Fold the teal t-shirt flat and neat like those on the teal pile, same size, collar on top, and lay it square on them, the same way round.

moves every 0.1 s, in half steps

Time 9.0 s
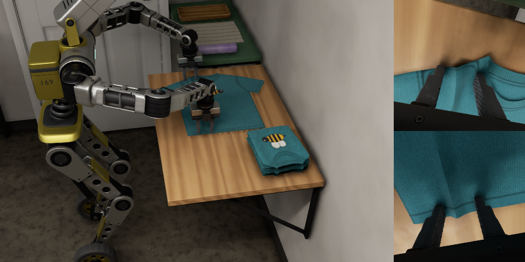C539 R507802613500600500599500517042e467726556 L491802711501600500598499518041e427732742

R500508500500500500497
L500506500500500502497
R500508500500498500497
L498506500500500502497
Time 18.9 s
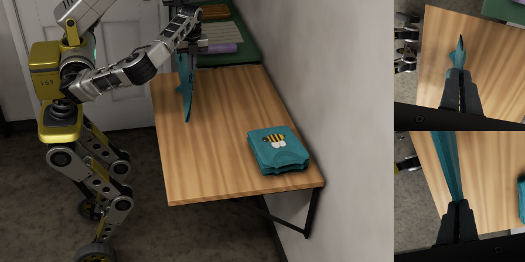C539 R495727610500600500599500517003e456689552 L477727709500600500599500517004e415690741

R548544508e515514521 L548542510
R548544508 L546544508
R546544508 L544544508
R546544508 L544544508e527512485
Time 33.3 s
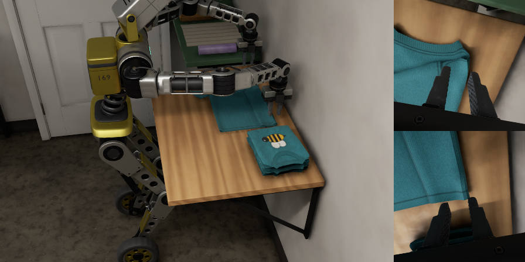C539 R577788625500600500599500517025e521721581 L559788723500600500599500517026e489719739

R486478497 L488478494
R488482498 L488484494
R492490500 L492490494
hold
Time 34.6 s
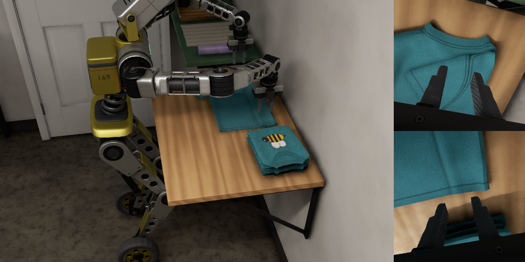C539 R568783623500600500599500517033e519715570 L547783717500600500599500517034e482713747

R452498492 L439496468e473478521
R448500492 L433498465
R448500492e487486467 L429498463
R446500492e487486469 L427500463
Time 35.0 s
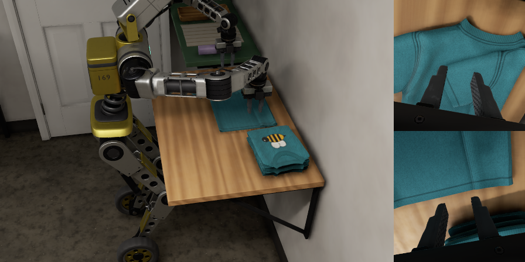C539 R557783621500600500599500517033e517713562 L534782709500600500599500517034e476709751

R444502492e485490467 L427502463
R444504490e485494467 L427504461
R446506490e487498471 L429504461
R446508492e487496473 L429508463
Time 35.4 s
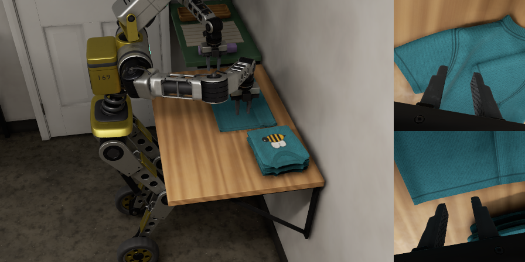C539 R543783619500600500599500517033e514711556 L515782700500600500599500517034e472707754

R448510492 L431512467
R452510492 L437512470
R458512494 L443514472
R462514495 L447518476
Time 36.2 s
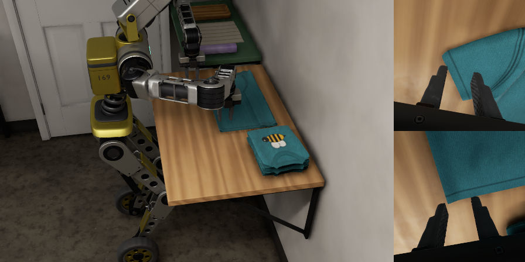C539 R527789617500600500599500517033e511713550 L493789690500600500599500517034e473710754

hold
hold
R500506500 L500508502e502496496
R498516498 L500516502
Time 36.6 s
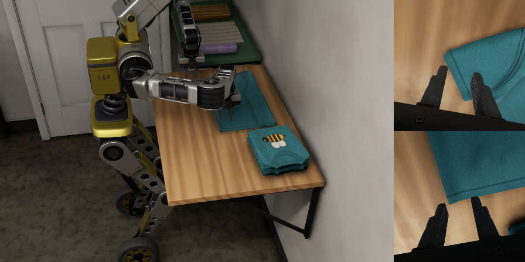C539 R527790617500600500599500517033e511713550 L493790689500600500599500517034e473709754

R496522498 L500522500
R494526498 L500526500
R494528498 L500528502
R494530500 L500528500
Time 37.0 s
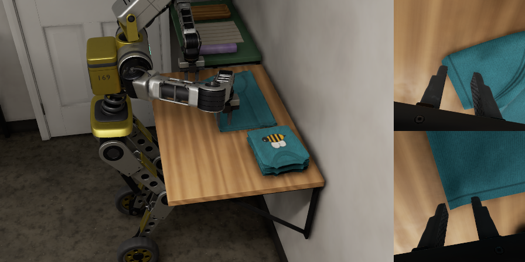C539 R526796616500600500599500517033e511716550 L492796690500600500599500517034e475712753

R494528500 L500528500
R494526498e502506500 L500526500
R494522498e502504502 L500522500
R496518498 L500518500
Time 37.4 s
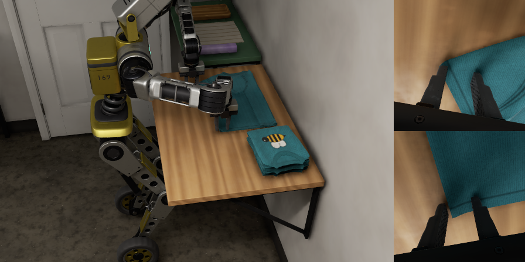C539 R524801616500600500599500517033e512718551 L492801690500600500599500517034e476715753

R498510500 L500510502
hold
hold
R500506500500500502497 L502506502500500500497
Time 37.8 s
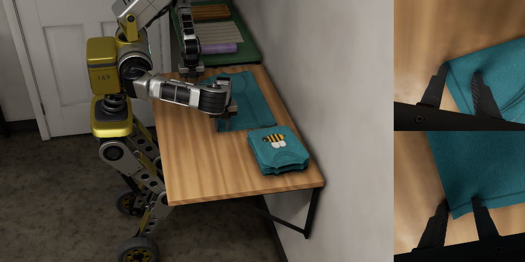C539 R524802616501600500599499517034e512718551 L493802690500600500599500517034e476716753

R502506500500500502496 L504506502
R504506500 L506506502
R504506500500498502497 L506506502502498500497
R504506500
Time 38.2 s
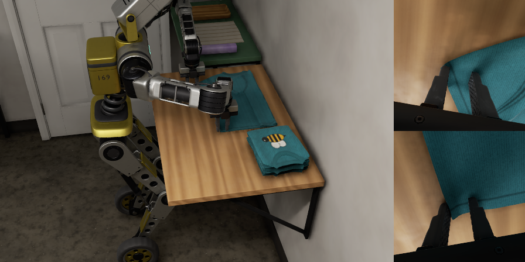C539 R525802616500600500598500518026e512718551 L493802690500600500598500517028e477716753

R504506500500500500497 L506506502500500500497
hold
R504506500500500502497 L506506502500500500497
R506506500 L506506502
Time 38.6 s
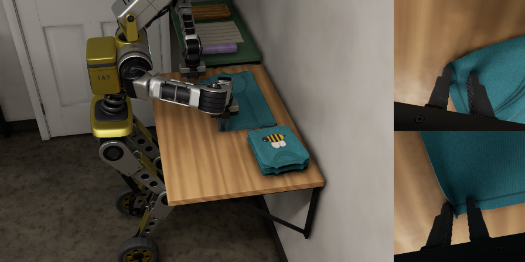C539 R526802616500600500598500517020e512718551 L494802690500600500599500517023e476716753

R504506500500500502497 L506506502500500500497
R504506500 L506506502
R504506500500500500497 L506506502500500500497
R506506500 L506506502
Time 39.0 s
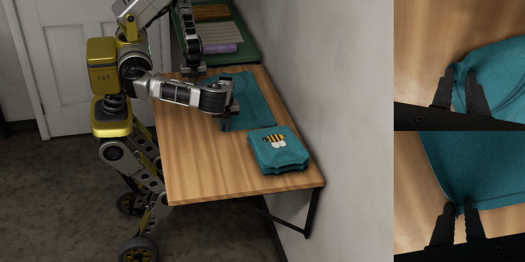C539 R526802616501600500598499517014e512718551 L495802690500600500599500517017e476716753

R504506500500500502497 L506506502500500500497
R506506500 L506506502
R504506500500500500497 L506506502500498500497
R504506500 L506506502
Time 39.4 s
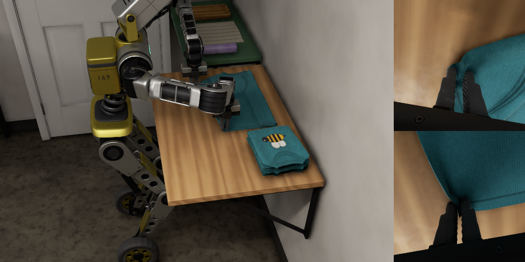C539 R527802616501600500598499517008e513719552 L495802690500600499598500518011e476716753

R504506500500500502497 L506506502502500498497
hold
L502506500500500500497
hold
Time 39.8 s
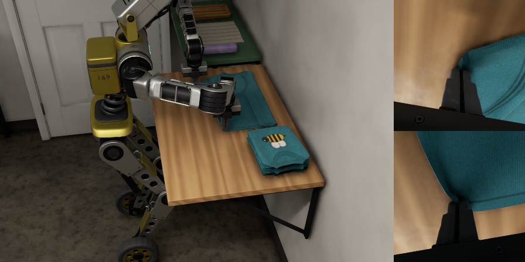C539 R527802616500600500599500517003e513719552 L496802690500600500598500517002e477716752

hold
hold
R502500500500500502497 L502492502500500502497
R502492500498500506500 L504476502
R502488500498500508500 L508464502500500502500
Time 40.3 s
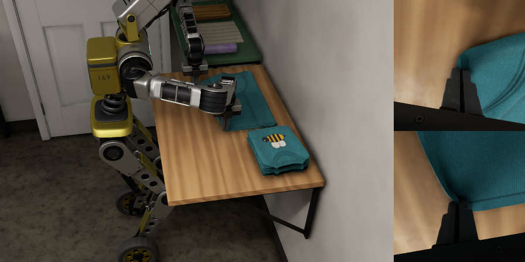C539 R528801616498600499598502517003e513718552 L496800690499600500598501518002e476715753

R502484500500500508504 L508460502500500504504
R504484500500500510500 L514460503498500504500
R508484500498500510500 L518460505500500506500e494476500
R510484500498500510500 L526456505500500506500e498474496
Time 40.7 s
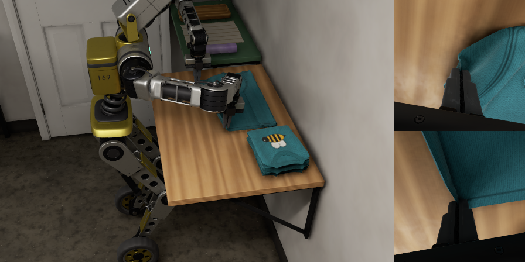C539 R528798616492600499598509517003e513718553 L499792691497600499598503518002e474710753

R510484500498500512500 L532456505e498480496
R512484502498500512500 L540460508500500504500e502484494
R516486503498500512500 L548462510498500506500e508490488
R518486503497500514500 L556466510498502506500e513492486
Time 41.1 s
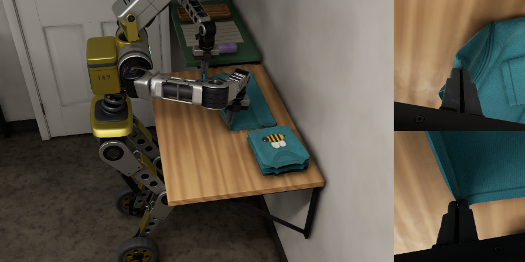C539 R532794617482598497597518517003e514717556 L508781693492600498598508518002e475706752

R518490503497500514500 L560472510500502506500e519496483
R520492503497500514500 L564480512500500506500e525498477
R522494503497500514500 L568488513500498506500e529502473
R522496505497500514500 L570498513500500506500e533510469
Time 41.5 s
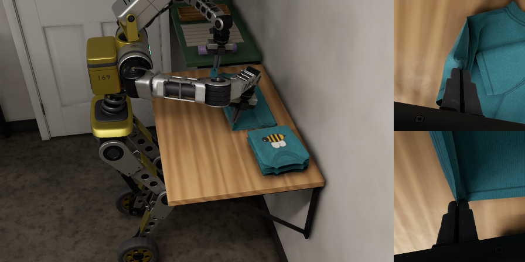C539 R536792617471596495594529516003e517718561 L522776695487599498598513517002e480706747

R522500505497500514500 L570504513500500506500e533514467
R520504503497500514500 L566512511498500504500e535518465
R520506503497500514500 L562520510498500504500e533522465
R518508505498500512500 L558528510500500504500e534524461
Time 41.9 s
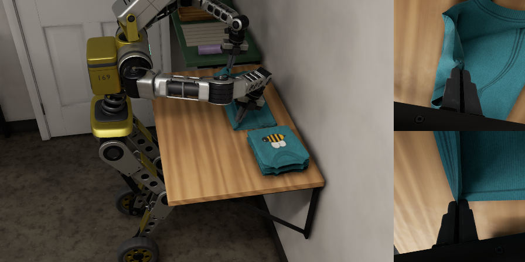C539 R541792618461592493590540516003e519721568 L537779698483598496597518517002e488710739

R516510505498500512500 L552532510500500504500
R514510503498500512500 L542534508500500504500
R510512502498500512500 L536538505500500504500
R508512502498500512500 L528538503500500504500
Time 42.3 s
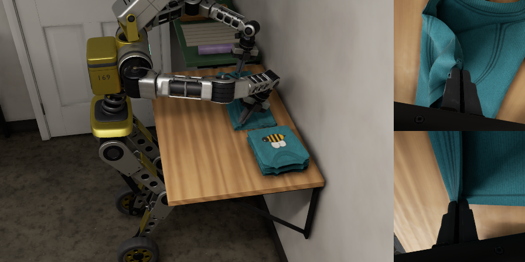C539 R544795619452588492586548515003e521725575 L547786700479598496596522517002e494717731

R506514500498500510500 L522538503500500504500
R504512502498500508500 L516536503500500504500
R502510500498500508500 L510534500
R502510500498500508500 L506530500500500502500
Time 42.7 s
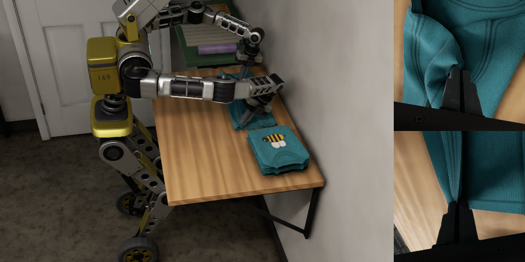C539 R545797620447584491583554514003e521729581 L550793700476597496596525517002e497724725

R502510500500498506500 L504526500
R500506500500498504500 L502516500500500502500
hold
R500500500
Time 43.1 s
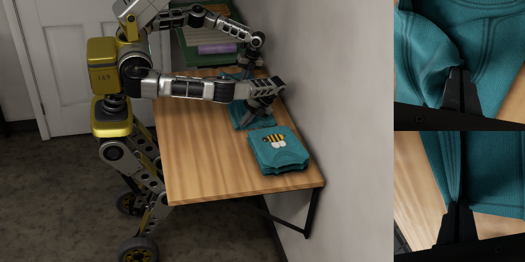C539 R545798619443582490581557515003e521731583 L551798700475597496595526517002e498727723

hold
hold
R500500500500502500515 L500500500500500500518
hold
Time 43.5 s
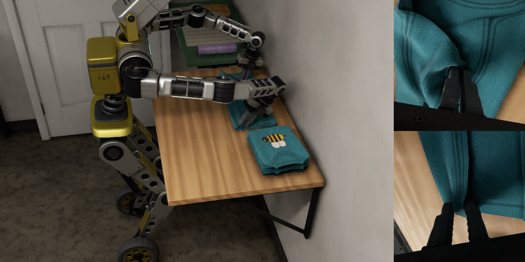C539 R545798619443582490581557514018e521731583 L551798700475597496595526517019e498726723

R500500500500500500500
hold
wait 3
R508500502500500496500 L506500502500500498500
R516500503502500490500 L514500503500500496500
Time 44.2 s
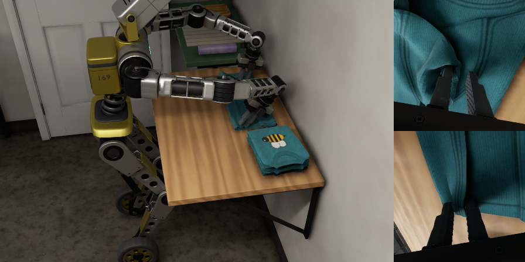C539 R546798620445583490582555514018e521731583 L552798700476597496595525517020e498727723

R520500503503500486500 L518500503500500494500
R524498503503500484500 L520498505502500494500
R528496505503500484500 L522494505502500492500
R530496505503500482500 L524490505500500492500
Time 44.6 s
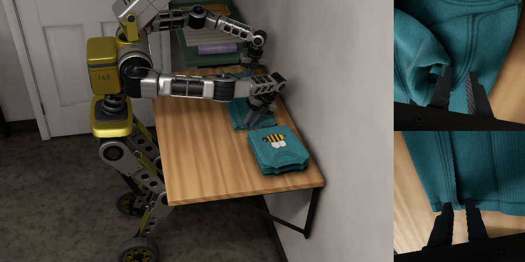C539 R552798621456589492588545515018e522729582 L556797701481598497597520517020e499727721

R530494507505500480500 L522484509500500492500
R530490505505500478500 L516478511502500490500
R528484505505500478500 L510474510502500490500
R526478505503500478500 L502472510500500490500e489468528
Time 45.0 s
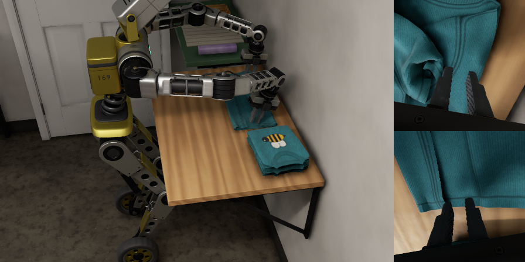C539 R557796622469595495593531516018e521725579 L559793703486599498598514517020e498724722

R518472503503500478500 L498472512500500490500
R510470500505500478500e495460470 L494472510502498492500
R506468500505500480500e491460468 L494472510502500492500
R502470500503500482500e491472470 L494476510502500492500
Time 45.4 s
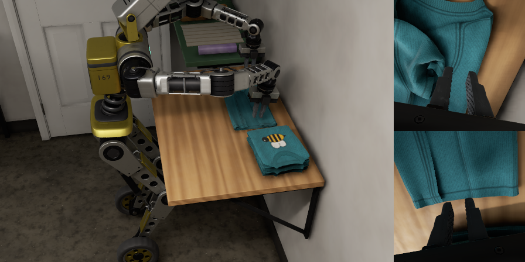C539 R560788622487599498598513517018e520717573 L558786705495600499598506517020e495717729

R500472500503500482500 L492478508500500492500
R498474500503500484500 L492480506500500494500
R496478500502500488500 L494482506500500494500
R496484500502500490500 L496486504500500496500
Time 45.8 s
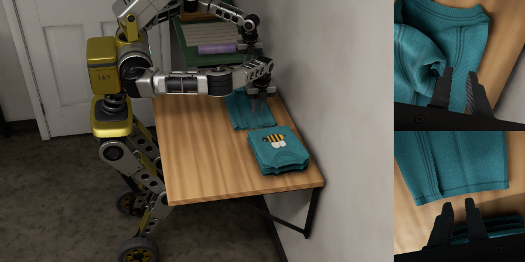C539 R560783622498600500598502517018e518712567 L556782707500600499598501517020e492713734

L498492502500500498500
R500498500500500498500
hold
hold
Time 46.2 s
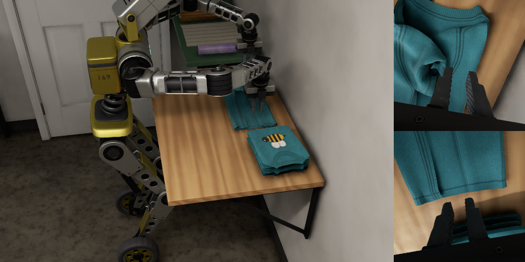C539 R560782622500600500598500517018e517711566 L556781707500600499598500517020e491713735

L492504492500500500504
L487506485
L485508481
L483510477
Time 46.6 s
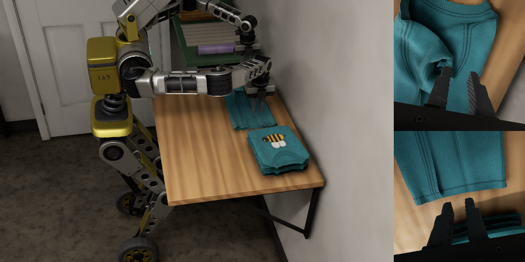C539 R560782622500600500598500517018e517711566 L554783704500600500598500517024e491713736

L481516475
L479522475
L481528477
L485532481e502502496
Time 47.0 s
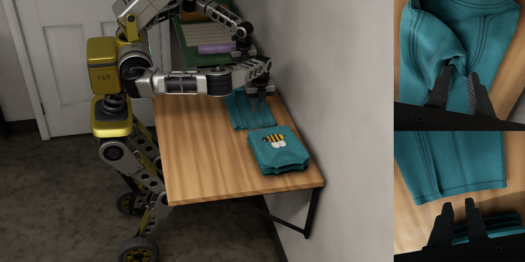C539 R560782622500600500598500517018e518711566 L549788698500600500598500517024e490714736

L489536486e504510496
L492536490e504518498
L494536494e504518498
L496532496e506514494
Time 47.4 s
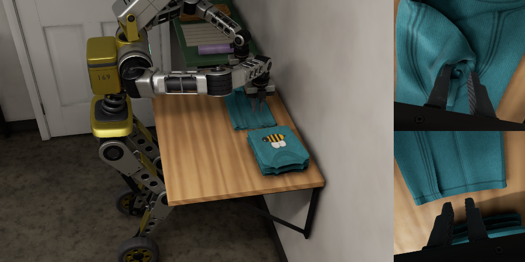C539 R560782622500600500598500517018e518711566 L548795697500600500598500517024e491717735

L498528498
L500522500
L500512500
L500504500
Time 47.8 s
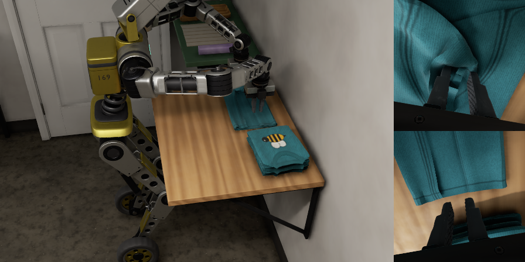C539 R560782622500600500598500517018e517712566 L548800696500600499598500517024e492719735

hold
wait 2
L502500500502500500497
L504498502502500500508
L504498502500500500497
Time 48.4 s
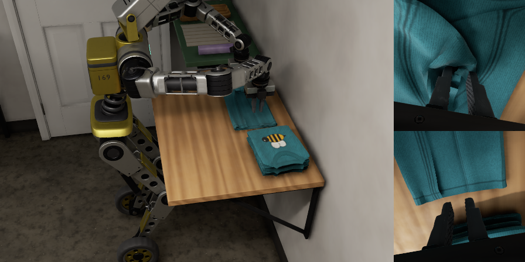C539 R560782622500600500598500517018e517712566 L548800696500600500598500517021e492719734

L504498500
L504500500
L504500500500500500497
L504500500
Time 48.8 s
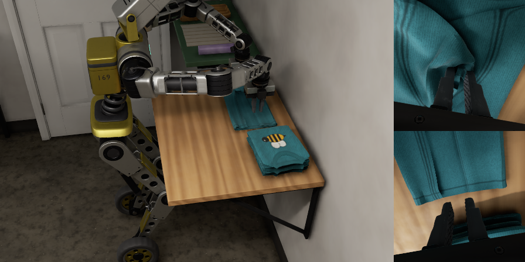C539 R560782622500600500598500517018e517712566 L549799697500600500598500518015e492719734

L504500500500500500497
L504500500
L504500500500500500497
hold
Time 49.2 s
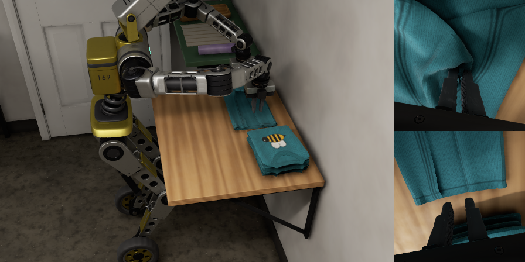C539 R560782622500600500598500517018e517712566 L550799697500600500598500518008e493719733

L502500500500500500497
L502500500
hold
hold
L502496500500500502497
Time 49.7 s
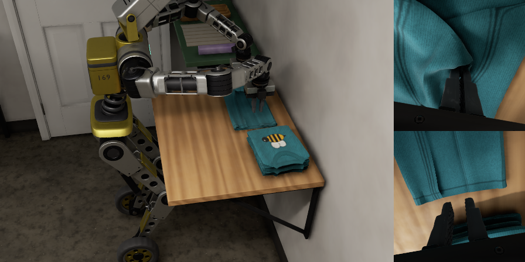C539 R560782622500600500598500517018e517712566 L550799697500600500598500518003e493720733

L502492502498500504500
L504490502498500506500
L506488504500500508505
L508488504500500510500
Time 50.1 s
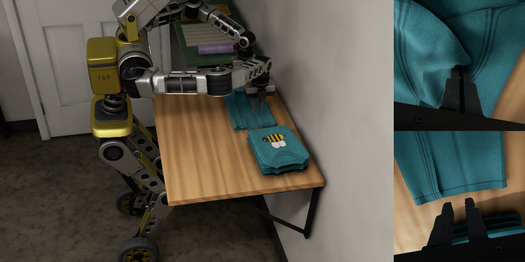C539 R560782622500600500598500517018e517712566 L551797697496600499598505518003e494720732

L508490506500500510500
L510492506498500508500
L512494506498500508500
L510496504
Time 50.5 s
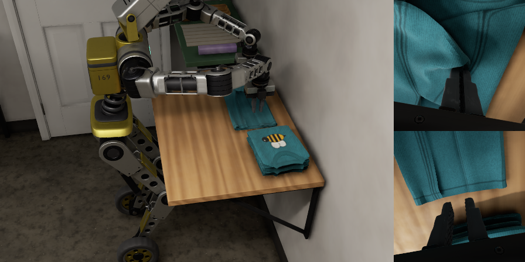C539 R560782622500600500598500517018e517712566 L553795699489599498598512517003e496721728

L508498504500500504500
hold
L500500500500500502500
L500500500
